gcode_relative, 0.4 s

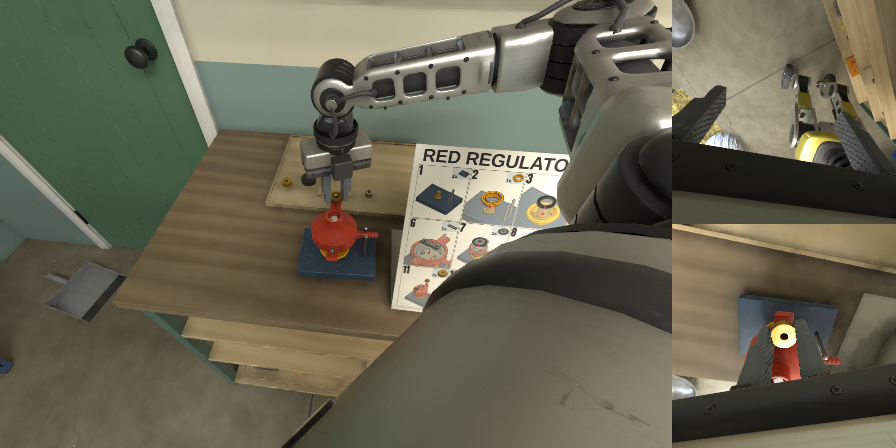R 410 -317 928, 0 0 -100, -42 -91 0, 23. L 292 278 1247, 0 0 -100, 0 -100 0, 110. Base. Head -41 51. Camera 98 -50 1343, 48 -41 -77, -65 -76 0

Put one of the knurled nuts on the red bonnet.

T1 G91 G1 X-0.2 Y-0.4 Z-6.4 A0.0 B0.0 C0.0 S0.0
